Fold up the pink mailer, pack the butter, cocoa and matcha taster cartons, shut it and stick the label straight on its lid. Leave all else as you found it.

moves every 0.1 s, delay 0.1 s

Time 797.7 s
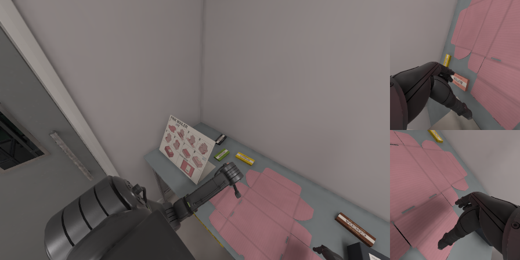C537 R610665266496600492552509585081t513490603i518589604m503590605r489590602l476588586e566625183 L544652344471592526415488449069t513510603i515411604m504448594r491441599l478431592e472627289 E544538

Lm501516471r500526460l504536462
Lm501504488l501513466
Lm500502494
Lm500500496r501500498
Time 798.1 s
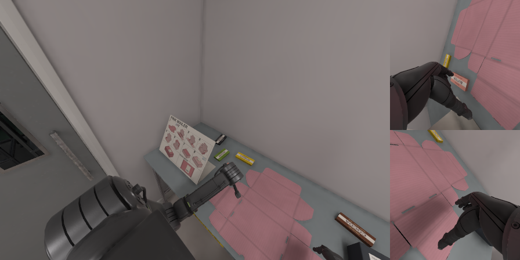C537 R610665266496600492552509585081t513490603i518589604m503590605r489590602l476588586e566625183 L544652344471592526415488449060t513511603i513412604m505464565r491467559l481467552e472627289 E544538

Rt501492497i501508497m500512497r499513495l497506496 Lm500500497r501499496l501500498
R499499500t501486493i502506497m500515495r498514494l497504497
Rt502486493i502506497m500515495r498514493l497504497
Rt501491495i501506497m500511495r498512492l497505496
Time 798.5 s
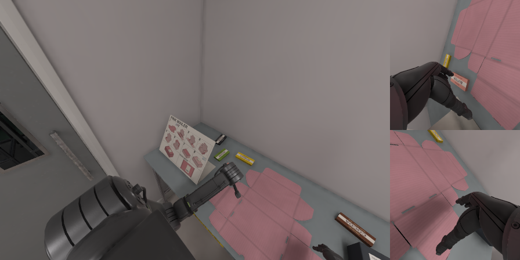C537 R610665266496600492552509585081t513480599i519593603m503602602r488602597l474592583e566625183 L544652344471592526415488449060t513511603i513412604m505464562r492466556l482467551e472627289 E544538

Rm500508497l497507494
Ri500506497m500506497
Ri500506497m500505499
Ri501506497m500504499
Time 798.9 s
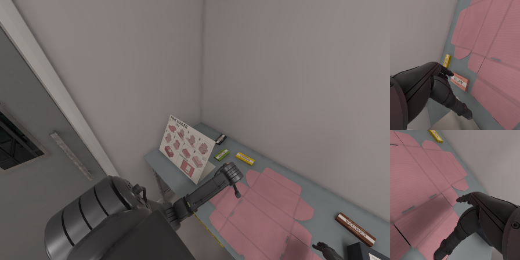C537 R610665266496600492552509585081t514474596i519599600m503613597r487612591l471599577e566625183 L544652344471592526415488449060t513511603i513412604m505464562r492466556l482467550e472627289 E544538

Ri501506496m500504498
Ri501505496
Ri500506496
hold
Ri500505496
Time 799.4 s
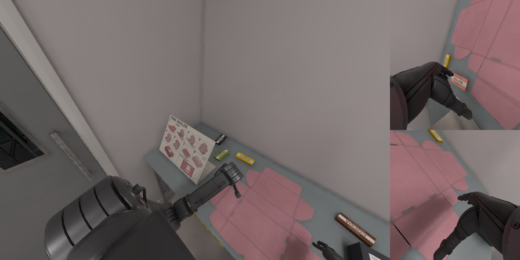C537 R610665266496600492552509585081t514474596i520606595m503617595r487612591l471599577e566625183 L544652344471592526415488449060t513511603i513412604m505464562r492466556l482467550e472627289 E544538

Ri501505496
Ri501505496 E499501
E484506
E457518
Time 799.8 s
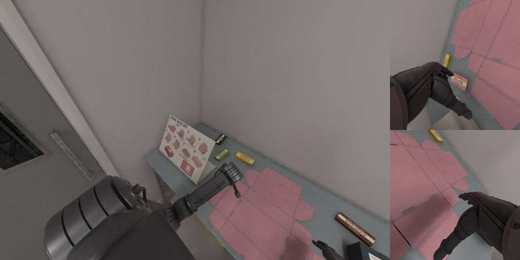C538 R610665267496600492550509586081t514474596i521611592m503617595r487612591l471599577e567624184 L542652344470592526416488448060t513511603i513412604m505464562r492466556l482467550e471627289 E544538

Ri500501499 E422532
E394544
E378551
Ri500502498 E380550
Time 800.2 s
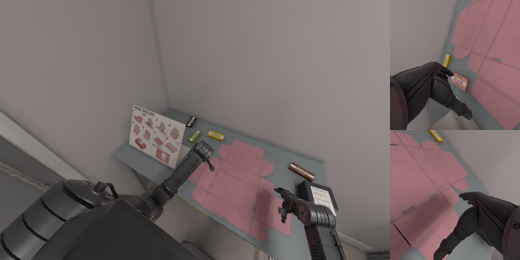C545 R591662302498600491521509597081t514474596i521610592m503617595r487612591l471599577e577622209 L503649354464592515436488424060t513511603i513412604m505464562r492466556l482467550e453624279 E525545

E399542
E432528
hold
hold
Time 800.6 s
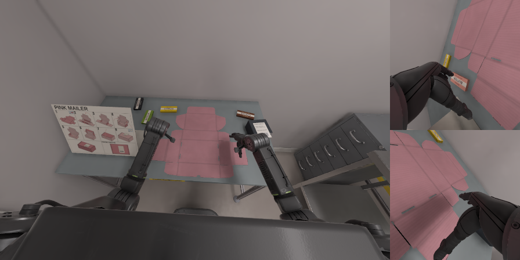C555 R554659336502600492480509598081t514474596i521610592m503617595r487612591l471599577e578618245 L453646348461592500472488405060t513511603i513412604m505464562r492466556l482467550e437620259 E502555

hold
hold
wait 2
R502507502 L499508501e493498502
R504515506 L497518504e487497504
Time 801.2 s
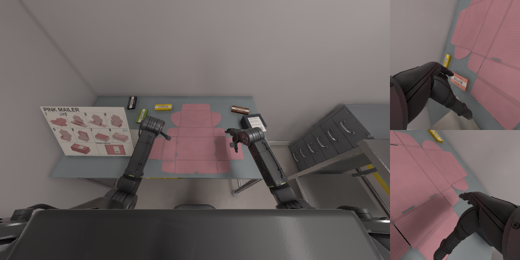C556 R551658338502600492477509597081t514474596i521610592m503617595r487612591l471599577e578618247 L449645347461592498475488404060t513511603i513412604m505464562r492466556l482467550e436620258 E500556

R507525511 L496531507e489497504
R508532514 L495540509e493498504
R508538512 L496545510e495498505
R506540509 L496547510e494496508
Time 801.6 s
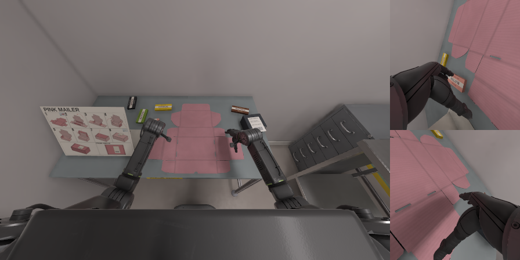C556 R554667341502600491477509597081t514474596i521610592m503617595r487612591l471599577e576618251 L448656350460592498475487404060t513511603i513412604m505464562r492466556l482467550e433619259 E500556

R504533504 L496548508e496496509
R502523501 L497546505
R500514499 L498537502
R500508499 L499525501501501499500
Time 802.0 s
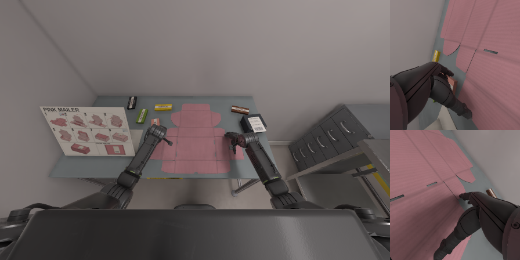C556 R555678343502600491477509597081t514474596i521610592m503617595r487612591l471599577e574618253 L447672352460592498475487404060t513511603i513412604m505464562r492466556l482467550e432618262 E500556

R500504499 L500515499
L500509499
R500501499i500504497m501499501
Ri500505495m501499502
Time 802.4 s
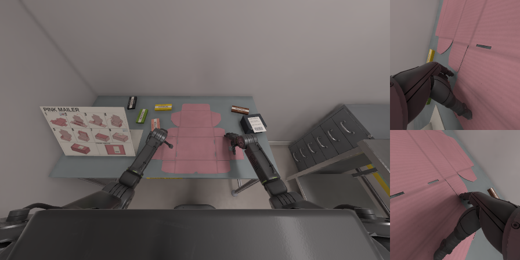C556 R555679343502600492477508597081t514474596i521611592m503618595r487612591l471599577e574618253 L447677353461592499474488404060t513511603i513412604m505464562r492466556l482467550e433618262 E500556

Ri500505495m501498502
Ri500499501m500497503
Ri500497503m500496503 Li501498499
Rm500496503
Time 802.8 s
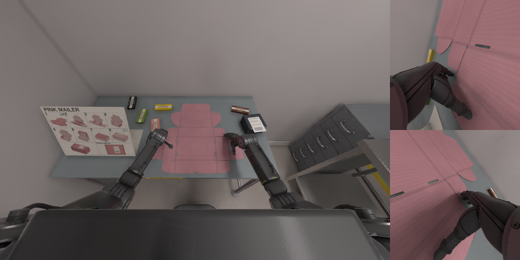C556 R555679344502600492477508597081t514474596i521614588m504618596r487612591l471599577e574618253 L447677353461592499474488404060t513511603i512412604m505464562r492466556l482467550e433618263 E500556

Rm499496502 Li501497499
Rm499498501
Rm499499500 L499501500i500496499
Rm500498500
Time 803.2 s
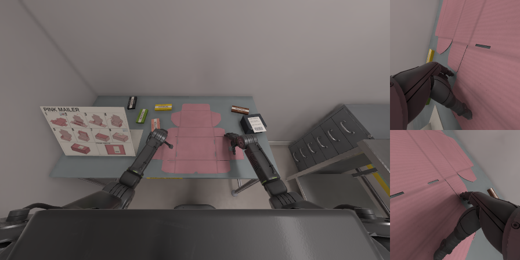C556 R555679344502600492477508597081t514474596i521612590m503618595r487612591l471599577e574618253 L447678353461592499474488404061t513511603i513411604m505464562r492466556l482467550e433618263 E500556

Li500497499
hold
Rm500497503 Li501499500
Rm500496505
Rm500495505 Li501500500
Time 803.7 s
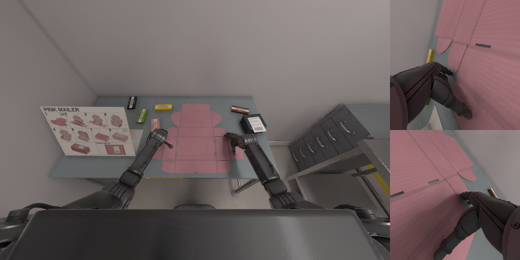C556 R555679344502600492477508597081t514474596i521612590m503617595r487612591l471599577e574618253 L447678353461592499474488404062t513511603i512409603m505464562r492466556l482467550e433618263 E500556

R500500495m500495505 L500500495i501501500
R500501489 L500500489
R500501480 L500500480i501502501
R500501471m501495502 L499500471
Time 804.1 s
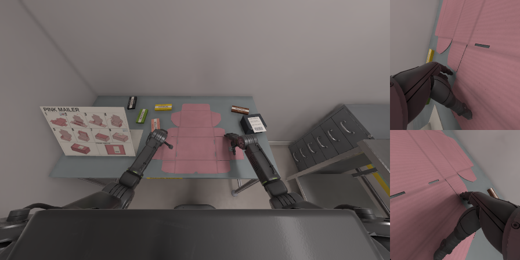C556 R555679342502600492477508597081t514474596i521612590m503618596r487612591l471599577e575618250 L447678351461592499474488404062t513511603i512408602m505464562r492466556l482467550e432619260 E500556

R500500466m502499500 L500500466i501504502
R500501466m502501498 L500500466
R500500470m503499499 L500500471
R500500476m502498500 L500500476i501503501
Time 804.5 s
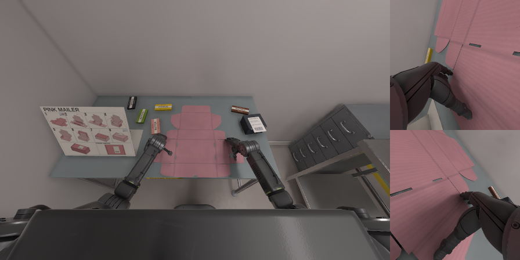C556 R555679333502600492478508597081t514474596i521612590m504619595r487612591l471599577e576619243 L447678342461592499474488404061t513511603i513410603m505464562r492466556l482467550e430620253 E500556

R500500483m501496502 L500500483
R499500490m499496504
Rm498495505
Rm497495505
